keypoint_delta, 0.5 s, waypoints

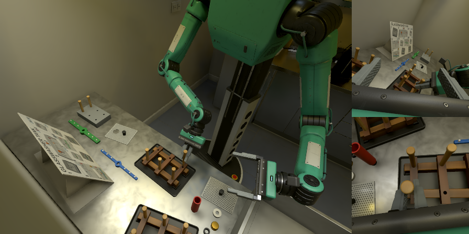R 87 720 506, -32 78 -55, -87 0 50, 12. L 224 532 327, -95 10 30, 26 -29 92, 110. Base. Camera 848, 5 68 73, 100 -7 0

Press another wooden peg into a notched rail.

R500513501489499505510499494 L500500500500500499500500499 B500500500
